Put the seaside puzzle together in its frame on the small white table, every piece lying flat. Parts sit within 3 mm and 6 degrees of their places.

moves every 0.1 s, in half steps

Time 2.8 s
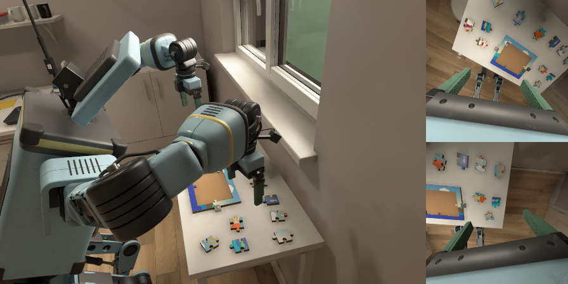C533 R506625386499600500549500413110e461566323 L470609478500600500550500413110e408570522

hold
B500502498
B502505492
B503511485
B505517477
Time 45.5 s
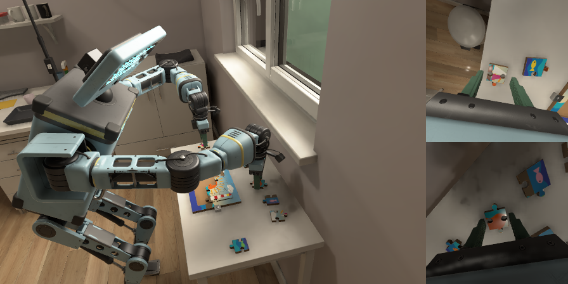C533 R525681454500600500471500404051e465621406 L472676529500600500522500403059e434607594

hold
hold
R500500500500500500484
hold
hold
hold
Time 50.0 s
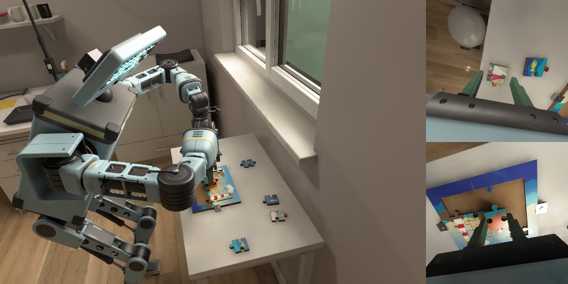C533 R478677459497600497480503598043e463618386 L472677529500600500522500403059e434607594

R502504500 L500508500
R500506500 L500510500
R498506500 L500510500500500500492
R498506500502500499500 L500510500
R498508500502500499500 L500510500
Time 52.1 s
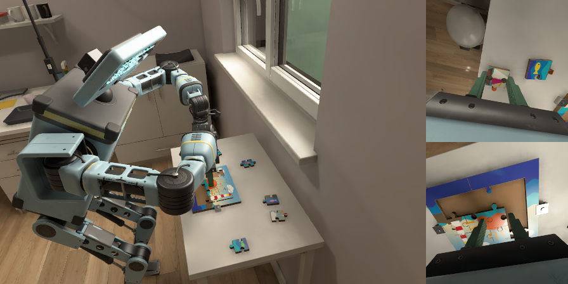C533 R478678459500600500481500598049e462619384 L472679529500600500522500403043e434608594

R494492525 L500484492502492500500
R493502529 L500488482502486500500
R495510519 L503490470502478500500
R498514508 L503490462502472500500
R500514500 L504490458502470500500
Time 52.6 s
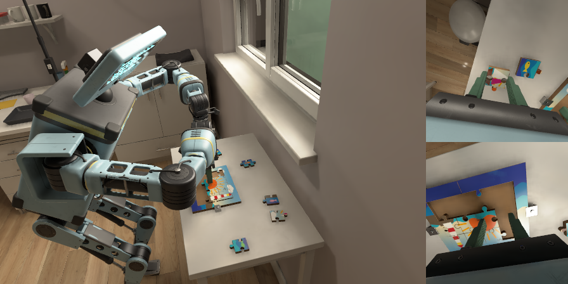C533 R477679464500600500481500598049e463620389 L473676523500600502538502407043e439607589

R500504500 L504490460500470500500e529490466
R500490500 L503492462500470500500
R501482494500506500503 L503492462500470500500
R506480483500520500500 L502492459500470500500
R511484464500542500500e493486468 L502494459500470498500
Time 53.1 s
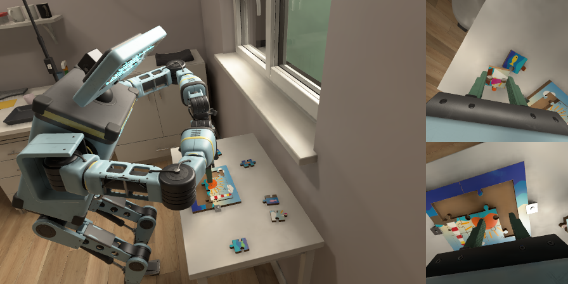C533 R477676463500600500487500599052e463619387 L473673512499600502562502422043e446605581

R518486441500568500500 L504496460500470498500
R524486426500584500503 L504496460500470500500
R525488422500588500500 L504496460500470500500
R525490424500588498500 L504496460500470498500
R523492423500588500500e473492440 L504496460500470498500
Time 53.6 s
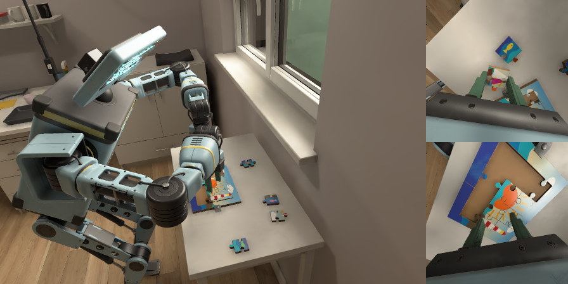C533 R483673444500600500558500582055e458618371 L474672501499600503582502443043e452605572

R523492423500588500505e472490444 L504496460500470500500
R525494424500588500500e471496448 L504498460500470500500
R525496424500588500500e471498450 L504500460500470500500
R525496422500590498500e469498451 L502500459499470498500
R525498422500590498500e468500455 L504500460499470498500
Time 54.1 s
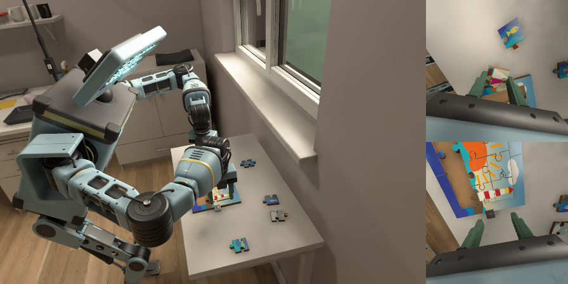C533 R490671423500600500599500512060e450616357 L475672490499600503595501469043e456604562

R525500424500588500500e469498459 L504500460500470500500
R525502424500588500500 L504504460500470500500
R525502422500588500500 L502504459500470500500
R523504423500588500500 L504502460500470498500
R523504423500588500500 L504502460500470498500
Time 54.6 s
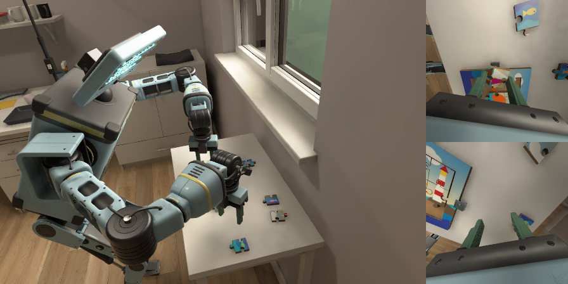C533 R496672402500600500576500435060e442617348 L476672479499600503600501497043e460605551

R524506426500586500500e477496476 L503504462500472500500e507496463
R521508431500578500500 L502506466498474500500
R517510447500564498500 L503508472499478498500
R513512464500544498500 L500510482500486500500
R507514481498522500500 L500510490500492500500
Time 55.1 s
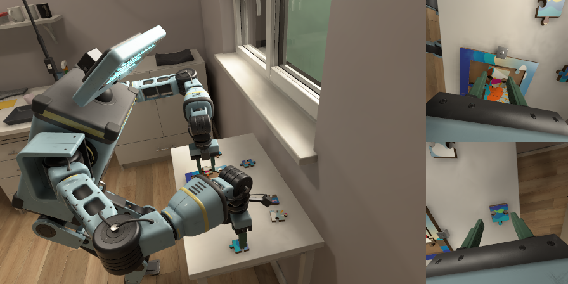C533 R501674386500600501521501402060e437617343 L477674470499600502598500518043e461605543

R502514492498508500500 L501512496
R500510500 L500510500
R500506500 L500506500
L500504500
hold
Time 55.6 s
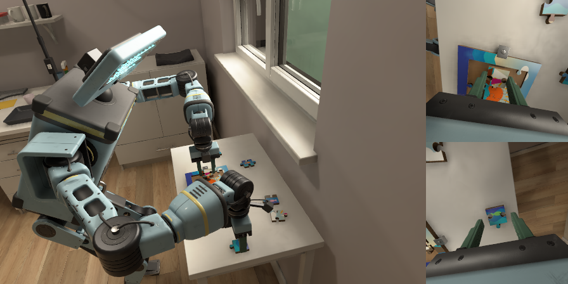C533 R501677385500600500517500402060e437618343 L477676470500600502598500520043e461607543

hold
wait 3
R500502500
R500504500 L502502499
R500508500 L502504499
R500512500 L500504500
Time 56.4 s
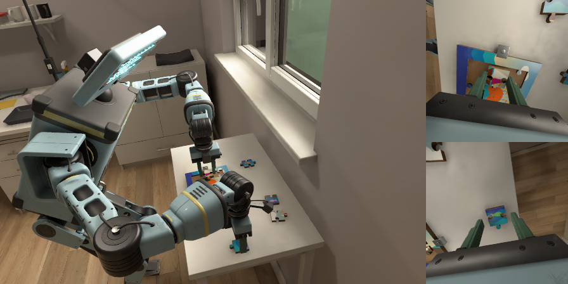C533 R502678385500600500518500402060e437619343 L477677470500600502598500520043e461607542

R500514500 L500506500
R500512500500500500492 L500508500
R500510500 L500506500
R500510500 L500506500498498500500
R500508500 L500508500496500499500
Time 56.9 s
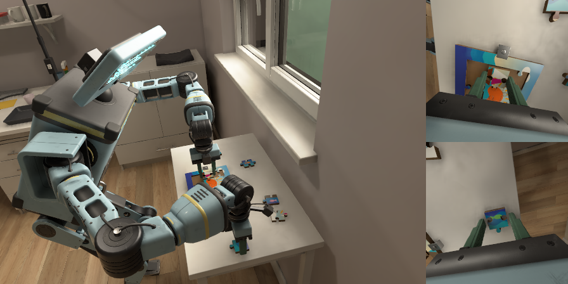C533 R501681385500600500518500402052e437620343 L477679470500600501598500520043e461608543

R500504500 L500508502
L500504502498500500500
L500502500
hold
hold
R500500500500502500484 L500500500500500500510
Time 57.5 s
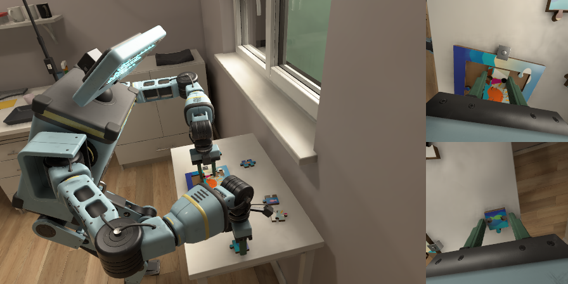C533 R502681385500600500518500402052e437620343 L477680470500600500598500520043e461609544

L500500500500500500506
hold
hold
L500498500
R500490500 L500492500
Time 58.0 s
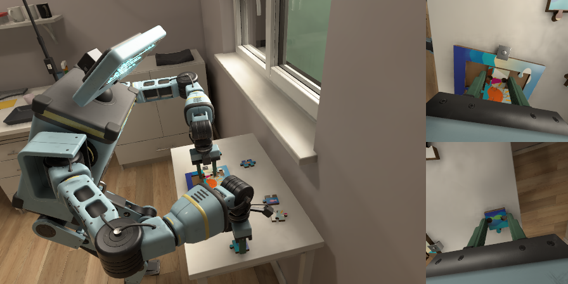C533 R501681385500600500517500401043e437620343 L477679470500600500598500520049e461609544

R500482502500496500500 L502484500500502500504
R496480509500486502500 L513478505500514500500
R489482520500472502500 L530476511500530500505
R481484535500448502500e505488503 L552478523500554500500
R474486547501430502500e509488506 L571482530500574500504
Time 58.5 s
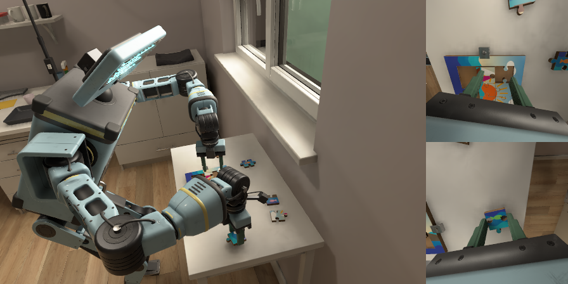C533 R498676391499600500545500411043e438618344 L485674474500600500599500490060e461607545

R472488555501420504500e510494509 L581484532500582500500
R470490555501420504500e515498514 L581488532500584500500
R471492553501420502500e512496511 L579492531500586498500
R473492551501422502500 L577496531500584498500
R473492553501422502500 L575500531500580498500
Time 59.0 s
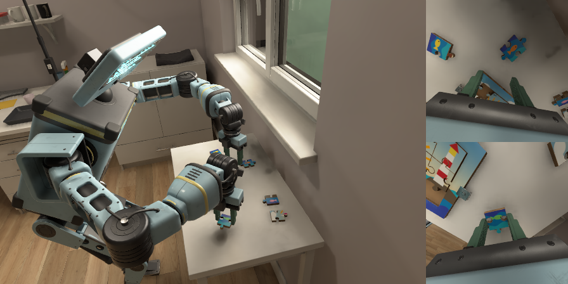C533 R491673405497600500594502465043e441617347 L507671482499600500564500423060e461608544

R470494556501418502500 L575506531500580500500
R469494558502412500500 L567510529500572498500
R469494558502412500500e521494524 L547516520500550498500
R469496560502412500500e523494526 L526518510500528498500
R469498560502410500500e524500530 L512516503500514498500
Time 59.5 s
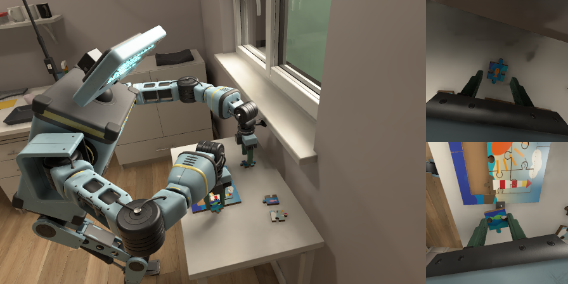C533 R482672421498600499589502545043e447617353 L520675487500600500522500402060e462612538

R467502558501412502500e522502528 L504512501
R467502558503412503500e523502532 L500508500500500500500
R469502560504412501500e524502537 L500506500
R469502560502410500500e527500543
R470504556502414500500e525500543
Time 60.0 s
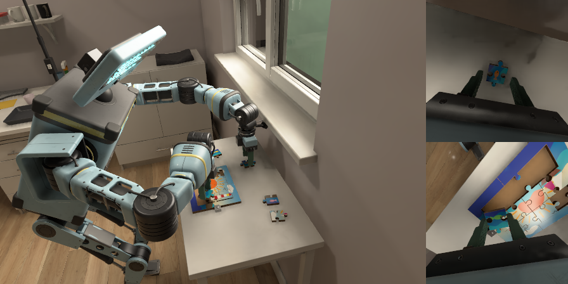C533 R474673437497600499527502596043e454617363 L520676488500600500521500402060e462613537

R473506553502420500500
R477508546502432500500
R482510533502452500500
R489512518502472500500
R496514507
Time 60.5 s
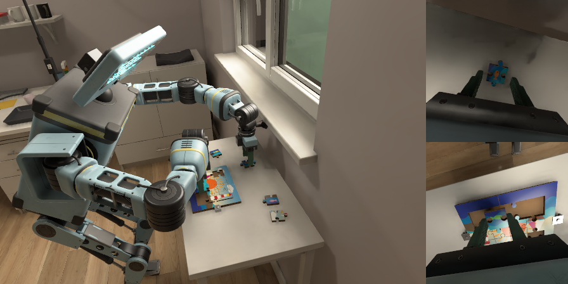C533 R469675446497600500480500598043e458619370 L520676487500600500521500402060e462613537

R500512500500498500500
R500508500
R500504500
hold
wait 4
L500502500
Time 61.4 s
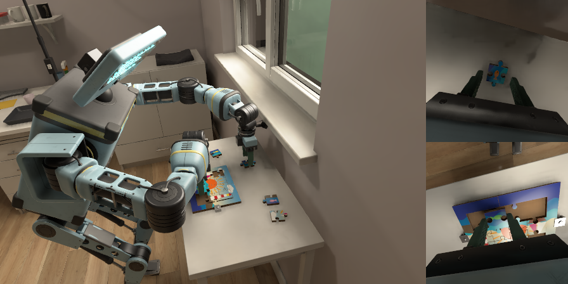C533 R469677446497600500480500598043e458620371 L520676487500600500521500402060e462613537

R500502498500502500500 L500504500
L498508500
R500502500 L498510500
R500504500 L498512501
R500506500 L500512502500500500491
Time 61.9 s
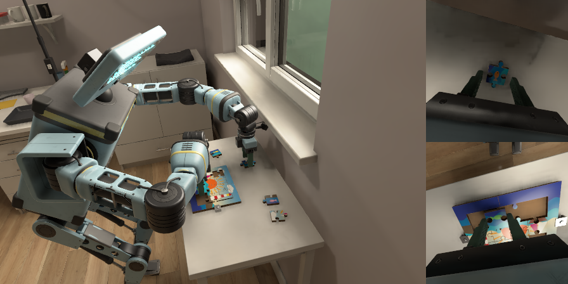C533 R469677446497600500481500598043e457620370 L519678488500600500521500402060e462614538

R500506500500500498500 L500510500
R500506500 L500508500
R500510500500500498500 L500508500
R500510500501500496500
R500506500
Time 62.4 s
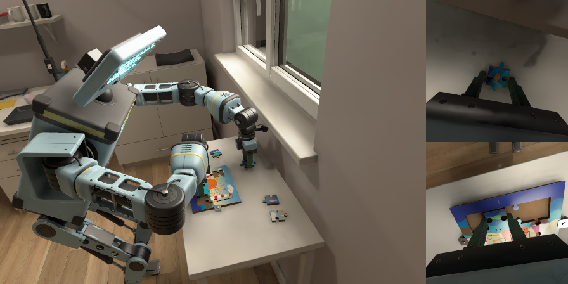C533 R469679446500600500481500598043e457621370 L519681488500600500521500402051e462615537

hold
hold
R500500500500500500510 L500500500500500500484
R500500500500500500506
hold
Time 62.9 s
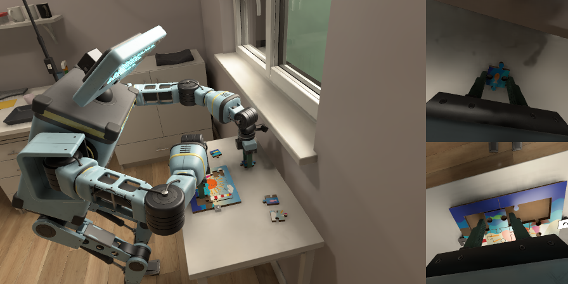C533 R469680446500600500481500598052e457621370 L519681488500600500521500402043e462615537

hold
hold
R500492500 L500492500
R502484500500502500500 L500482500
R511482498500514500500 L500482500
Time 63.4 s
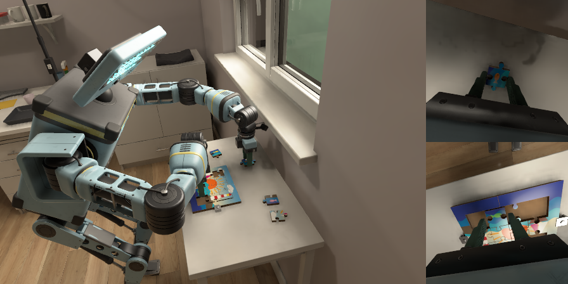C533 R469677446500600500483500599049e457620370 L519678488500600500521500402043e462614538

R522484495500530500504 L500490500502500499500
R539484491500556500500e502486500 L502494500
R555486487500580500500 L502494500502500499500
R561488486500590500500 L500494500502500499500
R563490486500592500504 L500494500502500499500
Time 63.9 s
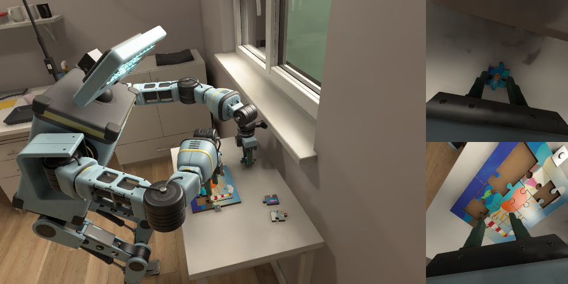C533 R482674443500600500545500589057e457618370 L520676488501600502521502402043e462613538

R563490486500592498500 L500494500502500499500
R563492485500592498500e504494509 L500494500
R561494484500592500500e505492512 L500496500
R563494485500592500504e507494514 L498496500500498500500
R561496486500592498500 L483498492500486500500
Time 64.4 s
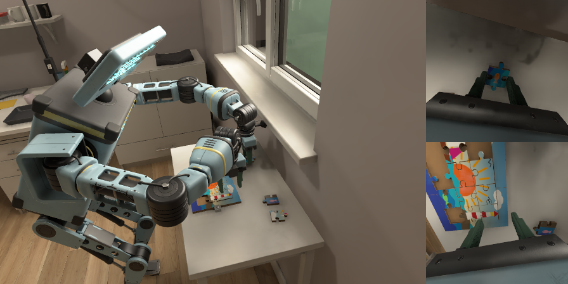C533 R499672439499600500597501523061e459618373 L519675488502600503523503403043e462612538

R561494486500592498500 L466496479500470500500
R557496487500584498500 L443492465499450498500
R553500486500578498500 L424488455499434498500e499478512
R550502488500574498500 L415486451498426500500
R552502488500574500500 L411488450498424500500
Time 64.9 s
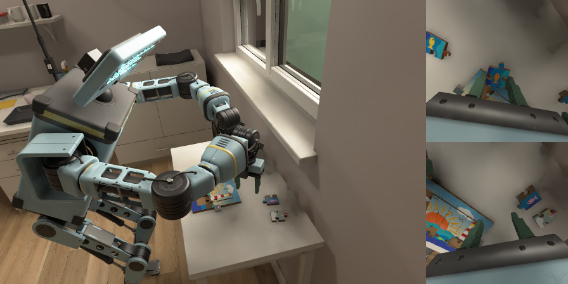C533 R514672435500600500586500449061e461618379 L501673477502600503570501429043e462608541

R552502488500576500500e512494534 L410492447498422500500
R552502488499576498500 L412494448498422500500
R552502488499576498500 L412496448498422500500
R552506488500578498500 L410500447499422498500
R552508488500576498500 L412504448499422498500
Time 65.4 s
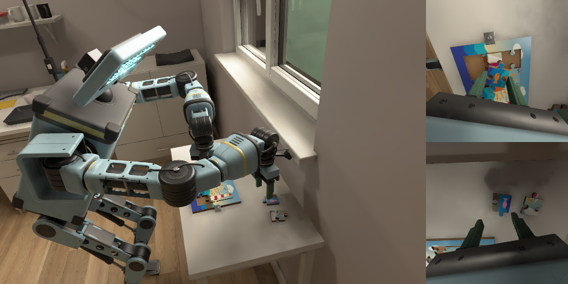C533 R529673432500600500531500405061e464618389 L477672463502600503600498492043e462605536

R542510490500562498500 L428512458498438500500
R526512494500540498500 L453518472498458500500
R513514497500520500500 L477518486500478500500
R506514499 L491514494500492500500
R502510500 L500510500
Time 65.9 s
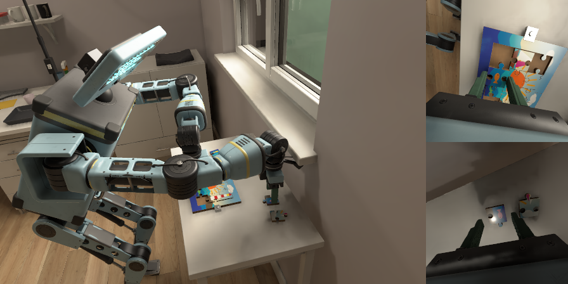C533 R534676431499600500505500400061e465619397 L468676457502600504598497519043e462607531

R500506500 L502506500
L500504500
hold
hold
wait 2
R500502500 L502500500500498500500
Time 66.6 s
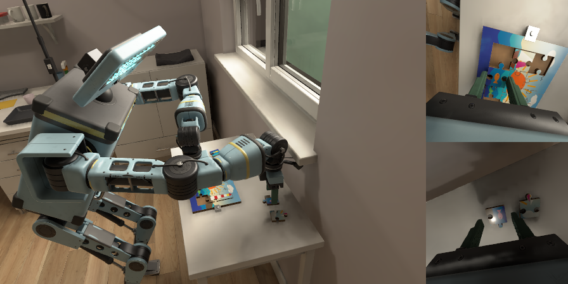C533 R534677431500600500505500400061e465619397 L468676457502600503598497519043e462607531

L502502499
R500504500
R500506500500502500500 L500502498
R500506500 L502504500
R500506500 L500508500
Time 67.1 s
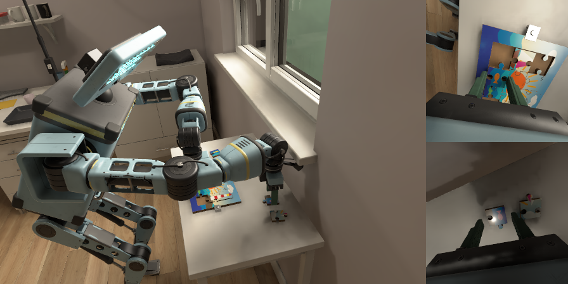C533 R534678431500600500505500400061e465620397 L469677457502600503598497520043e462608530

R500506502 L500506500498500501500e500498500
R500508502 L500506502497500503500
R500508500 L500504502495500503500
R500508500500500500491 L500504502
R502506500 L500502500498500501500
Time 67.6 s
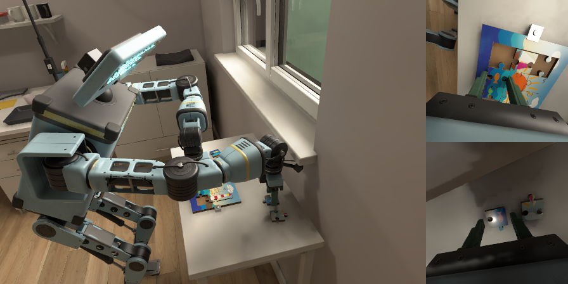C533 R534680431500600500505500400052e465621398 L468678457500600500598500520043e462608532

R500506500 L502504499
R500506500
R500506498 L500504500
L500502500
R500502500 L500498500
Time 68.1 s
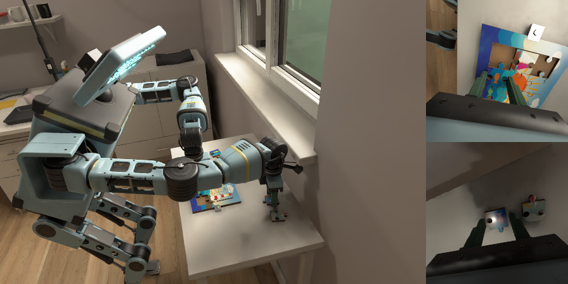C533 R534681431500600500505500400052e465622398 L468679457500600500598500520043e462609532

hold
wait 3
R500500500500500500484 L500500500500500500510
L500500500500500500505
hold
hold
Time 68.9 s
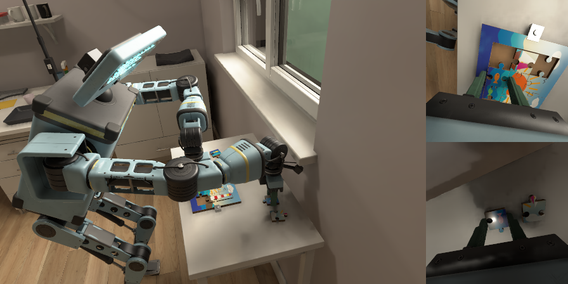C533 R534681431500600500505500400043e465622398 L468679457500600500598500520048e462609532

R500498500 L500498500
R500490500 L500492500
R500482500500504500500 L502486500
R500480500499514498500e503484495 L514490503
R500486500499528498500 L523498506
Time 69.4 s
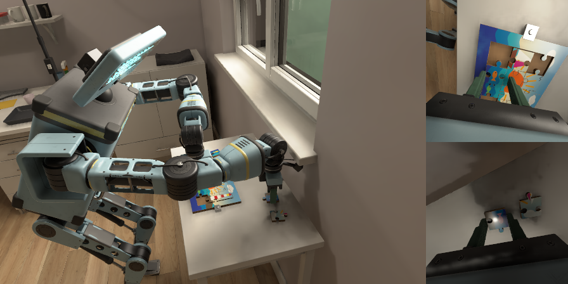C533 R534678431501600499497499400043e465620397 L470677458500600500598500520048e462608533

R502488500500550498500 L519506507
R502490500500572498500 L509512504
R500492500499582496500 L504514501
R500492500499584496500 L500512500
R500494498501584496500e499494494 L500512500
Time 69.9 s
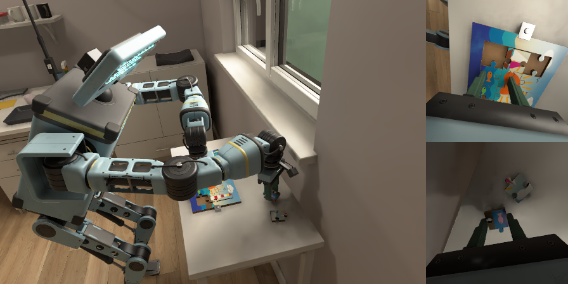C533 R534676431502600498434500425043e465619396 L472679458499600500598501520048e462609533

R502496499503582497500 L500508500
R500496500503578497500 L500496500
R498498500502570499500 L501486502500500500504
R485496501500550498500 L504476515500498500500
R467496502500532498500 L508474535500496500504
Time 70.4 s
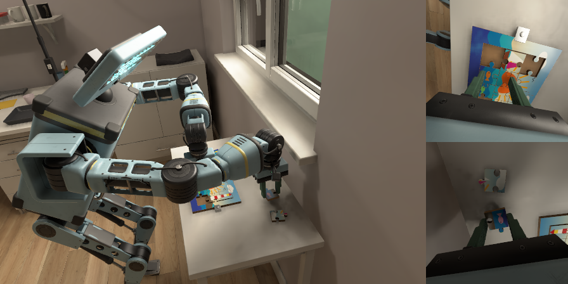C533 R532674431503600498403503475043e464619394 L473675461500600500598500521056e462608534

R441496506500516500500e485502435 L516476561500494500500
R419496505 L520482585500492500504
R404496507 L523486600500490500500
R397496508 L526488607500488500500
R393496507 L527492609500488500500e469488593
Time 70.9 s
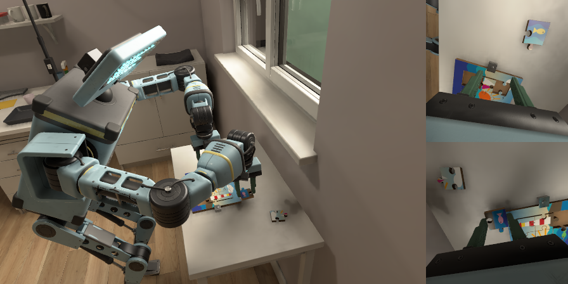C533 R508673433504600497402503480043e459622375 L479671485500600500595500530060e458605556

R393494507 L527498609500488500500
R393498509e478504456 L525502603502488500500
R395504509e480504462 L524506596502490500500
R399506508 L519512575500492500500
R405508508 L513520548
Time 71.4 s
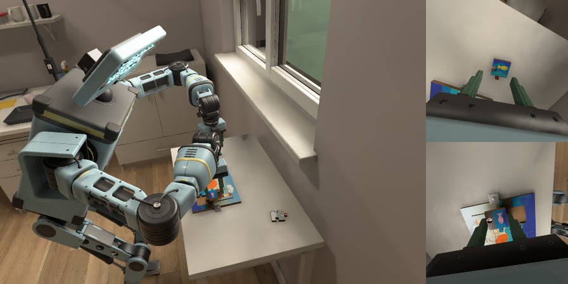C533 R480673435503600498402503480043e454624364 L485673510500600500592500538060e449605576

R429510505 L505520524
R454512503 L502516509502498500500
R477512503 L502510500
R492514500 L500506498
R498510500 L500504500
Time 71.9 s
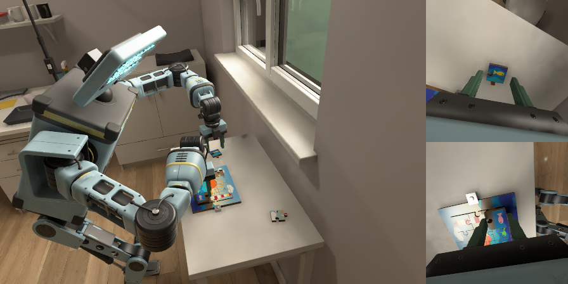C533 R471676435502600497402502480043e452626362 L485676511500600500592500539060e448607577

R500506500500500498500
hold
hold
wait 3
R500502502
R498502501 L500502500
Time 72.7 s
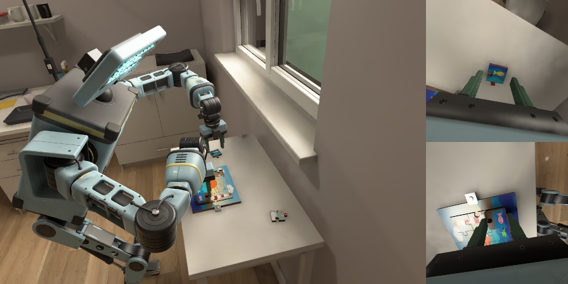C533 R471677436503600498402503480043e452627362 L485676512500600500592500539060e448607577

R498504501 L498506500
L499510498
R500504500 L500510498
R500506500 L500508498500500500491
R500508500501500502500 L500508500
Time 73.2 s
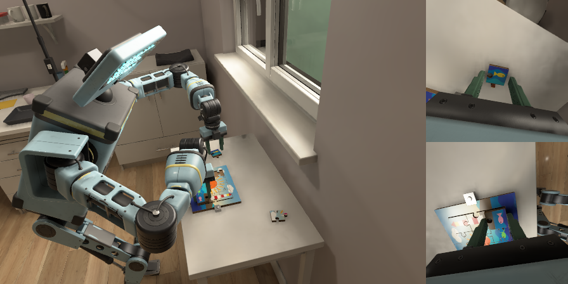C533 R471678436503600498402503480043e452628362 L485678511500600500592500539051e449608577

R500506500503502505500 L500510500
R500510500503502505500 L500510500
R500512500503500505500 L500508498
R500510500 L500506498
L502504500
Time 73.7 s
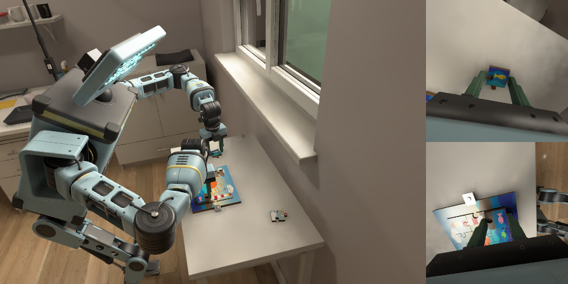C533 R471678436501600500402501481043e451628362 L485680511500600500592500539051e449609577

R500508500
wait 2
R500504498
R500500498
R501500496
R501502496
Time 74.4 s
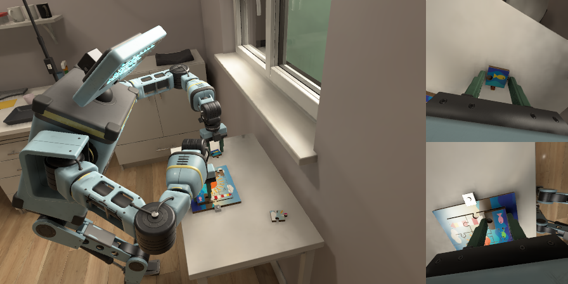C533 R471678436500600500402500480043e451628362 L485681511500600500592500539051e449609577

hold
R502502500
R500504500
R498504500
R498504500
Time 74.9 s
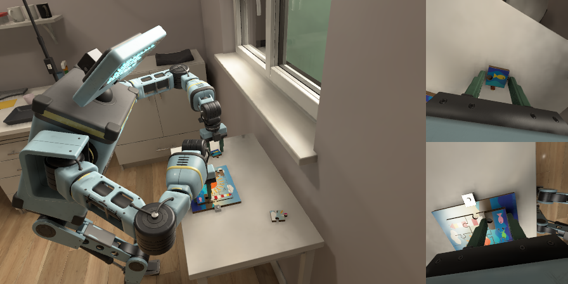C533 R471678436500600500402500481043e451628361 L485681511500600500592500539051e449609577

R500504498
R502504499
R502504500e502494500
hold
R500500500
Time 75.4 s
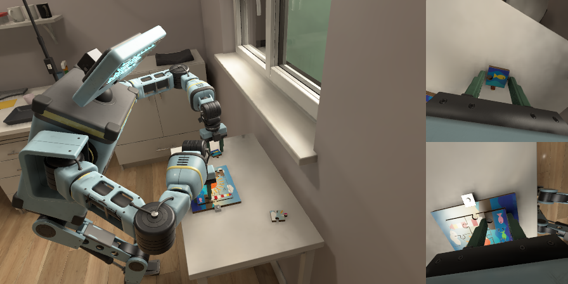C533 R471679436500600500402500480043e451628361 L485680511500600500592500539051e449609577

hold
hold
R500500500500500500510 L500500500500500500484
R500500500500500500505
hold
